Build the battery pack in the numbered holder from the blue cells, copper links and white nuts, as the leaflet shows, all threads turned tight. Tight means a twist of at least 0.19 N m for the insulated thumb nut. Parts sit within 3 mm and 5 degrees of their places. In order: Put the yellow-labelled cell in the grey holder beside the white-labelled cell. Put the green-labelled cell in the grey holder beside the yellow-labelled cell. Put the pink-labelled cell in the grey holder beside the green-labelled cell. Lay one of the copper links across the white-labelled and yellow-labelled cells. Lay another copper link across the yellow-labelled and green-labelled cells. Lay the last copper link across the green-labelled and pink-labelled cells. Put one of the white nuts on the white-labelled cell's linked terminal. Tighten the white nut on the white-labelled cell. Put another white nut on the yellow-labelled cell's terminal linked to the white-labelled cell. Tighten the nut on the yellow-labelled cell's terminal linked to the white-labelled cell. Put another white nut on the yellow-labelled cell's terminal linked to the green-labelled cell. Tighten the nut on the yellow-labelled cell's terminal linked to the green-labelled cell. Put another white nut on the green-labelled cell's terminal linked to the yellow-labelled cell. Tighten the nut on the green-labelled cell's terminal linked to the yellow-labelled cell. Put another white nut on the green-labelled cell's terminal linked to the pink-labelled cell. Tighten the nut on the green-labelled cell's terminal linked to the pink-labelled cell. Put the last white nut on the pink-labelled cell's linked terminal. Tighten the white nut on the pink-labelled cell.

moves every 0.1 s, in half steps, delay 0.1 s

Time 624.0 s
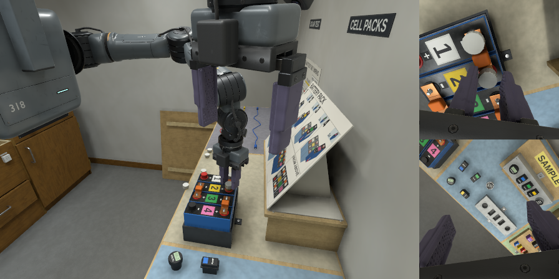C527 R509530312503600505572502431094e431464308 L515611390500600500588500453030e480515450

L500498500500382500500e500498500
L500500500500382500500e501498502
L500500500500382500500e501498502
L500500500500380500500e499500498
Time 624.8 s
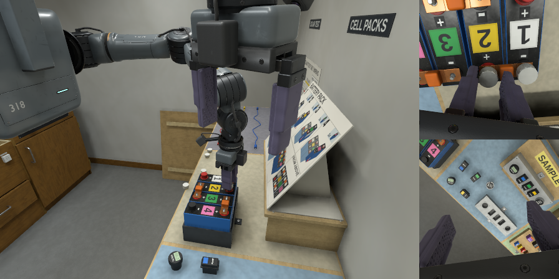C527 R509530312503600505572502431094e431464308 L515611391500600500538500593030e480515450

L500500500500480500500
L500500500500570500500
L500500500500612500500e498470491
L500500500500620500500
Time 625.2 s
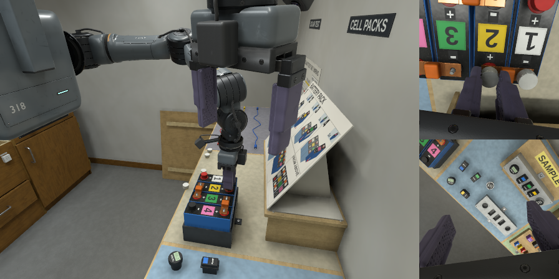C527 R509530312503600505572502431094e431465308 L515611390500600500542500591022e480516450

L501500502500618500500
L501500502500618500500e496466488
L501500502500618500500
L501500502500618500500
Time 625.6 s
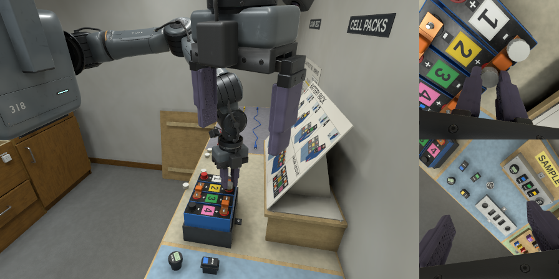C527 R509530312503600505572502431094e431464308 L514611390500600500597500523022e480509447

L501498502502618499500
L502498503502618499500
L502498503502620499500e496482488
L502498503502618499500e498492494
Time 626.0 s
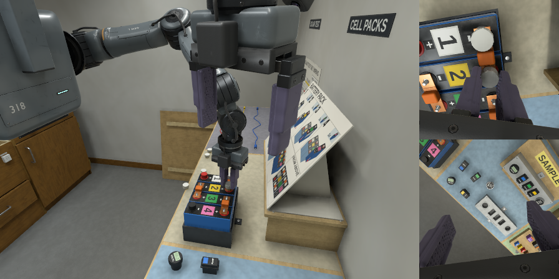C527 R509530312503600505572502431094e431465308 L514611390500600500579500438022e479503444

L504498502500618500500e499496498
L504498502500618500500e500500500
L504498502500618497500e500498500
L503498500499618498500e500498500
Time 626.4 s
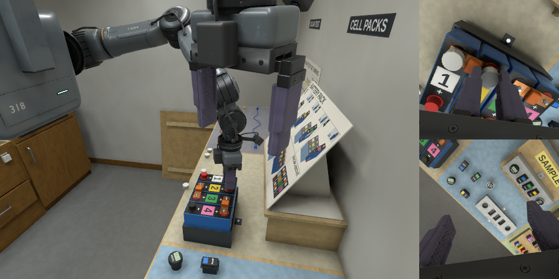C527 R509530312503600505572502431094e431464308 L514611390500600500501500400022e478502444

L503498500499618498500e500498500
L503498500499618498500e500498500
L503498500500620500500e500500500
L503498500500620500500e499496498
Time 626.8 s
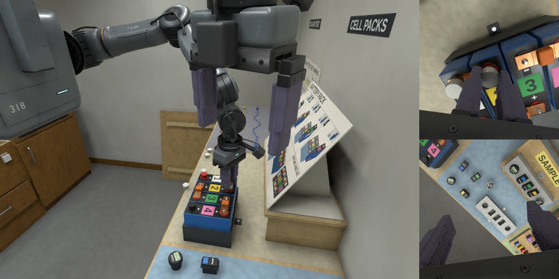C527 R509530312503600505572502431094e431464308 L514611390500600500423500436022e478501444

L501498502500620500500e499496498
L501498502500620500500e500500500
L503498500499622498500e501502502
L502500499499622498500
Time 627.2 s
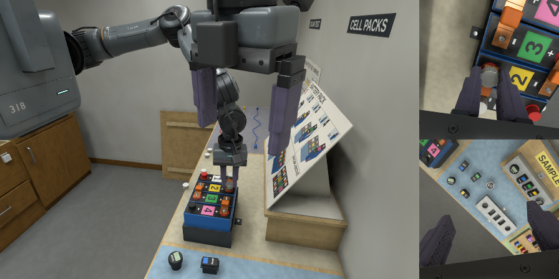C527 R509530312503600505572502431094e431465308 L514611391500600500402500520023e478501444

L502500499500620500500
L502500499500614500500
L500500500500572500500
hold
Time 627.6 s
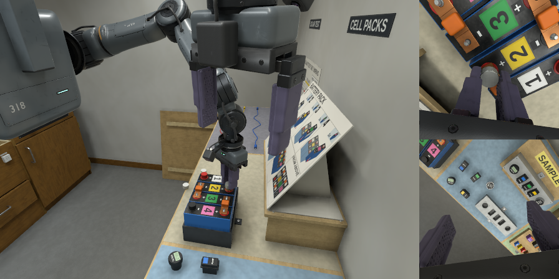C527 R509530312503600505572502431094e431464308 L515611391500600500448500586022e477497440

L499498498500506500500
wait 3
L499498498500502500510
hold
hold
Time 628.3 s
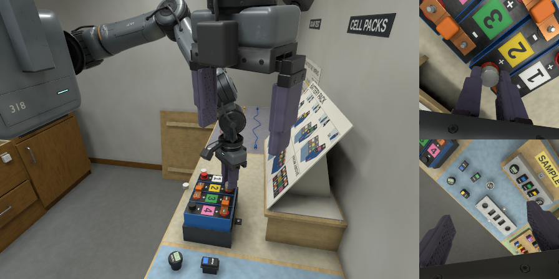C527 R509530312503600505572502431094e431464308 L515611391500600500452500588022e476496440

hold
hold
hold
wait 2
L497478505500490500506e501492517
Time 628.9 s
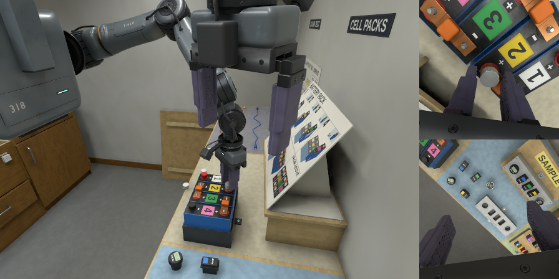C527 R509530312503600505572502431094e431464308 L515611390500600500453500588032e476496440

L489458512500476500500e503488539
L478458523500448500500e506494559
L463472534500424500500e510512577
L457484542500410500500e510524579
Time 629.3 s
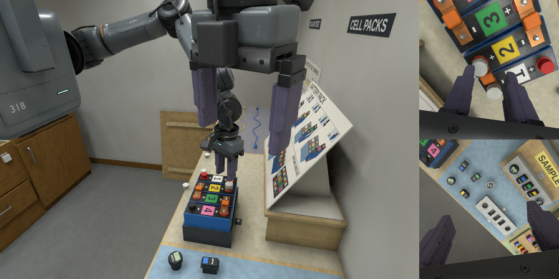C527 R509530312503600505572502431094e431464308 L511603394500600500430500571038e477495447

L455492543500406500500e505522573
L454500542501404502500e500516561
L456504541500404503500e498516558
L456506541498404501500e495516558
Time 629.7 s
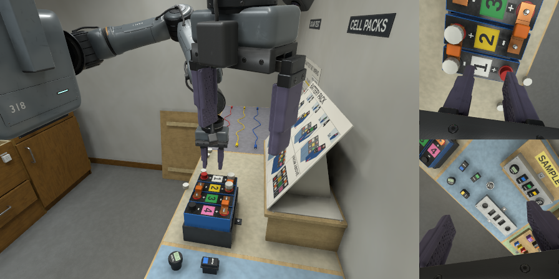C527 R509530312503600506572502431094e431464308 L501602403500600500400500508038e478499464

L455508543500402500500e494518553
L455512543501402502500e492512547
L454516542500404500500e491516546
L454522542500404500500e491526546
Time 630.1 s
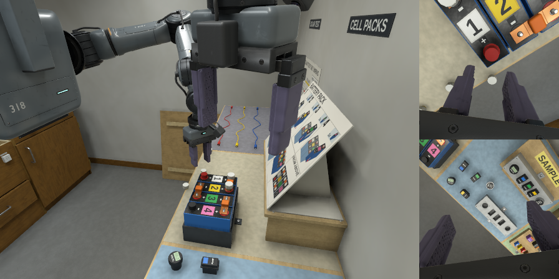C527 R509530312503600505572502431094e431464308 L491604412500600500421500439038e476502476

L454532542500404500500e491530546
L457548542500404500500
L458566541501410502500
L467582532501428502500e496568527
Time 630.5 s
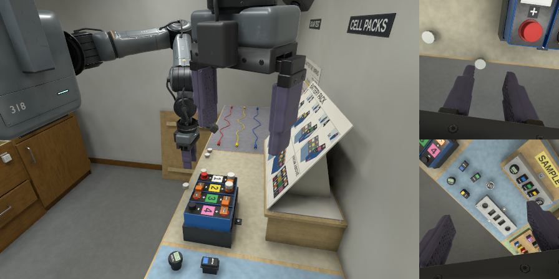C527 R509530312503600506572502431094e431465308 L481613422501600500480500402038e474509486

L476590522500448500500e496570511
L486578511500470500500e498552504
L497556505500488500500e500532497
L501528502
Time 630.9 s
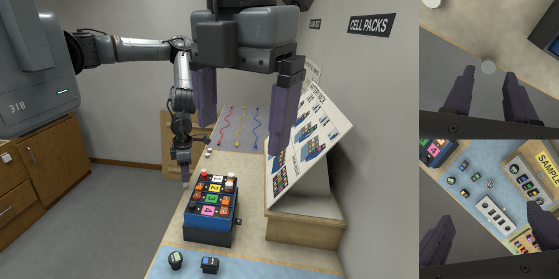C527 R509530312503600505572502431094e431464308 L476630426500600500514500401038e473523489

L500510500
hold
hold
L497512500
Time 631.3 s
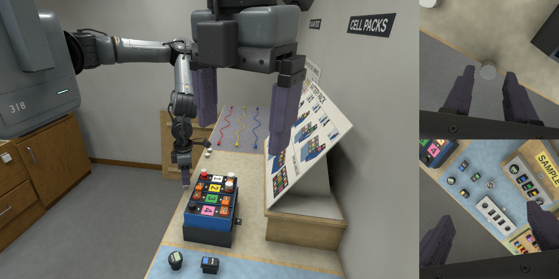C527 R509530312503600505572502431094e431464308 L477632426500600500514500401038e473525488

L494526499
L494530499
L497524500499502498500
L500514500
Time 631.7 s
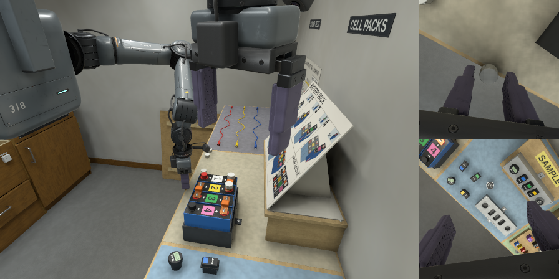C527 R509530312503600505572502431094e431464308 L476637425500600500514500401038e474527487

L501506502500500500500
hold
L500500500500500500479
hold
hold
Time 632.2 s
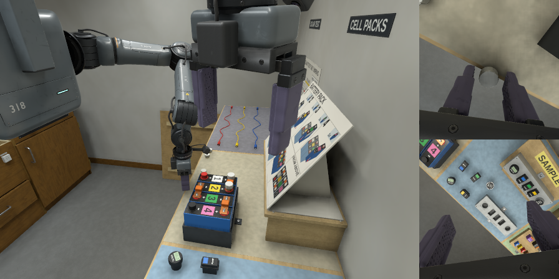C527 R509530312503600505572502431094e431464308 L476639426500600500514500401038e473529487

hold
hold
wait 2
L500498500500500500493
hold
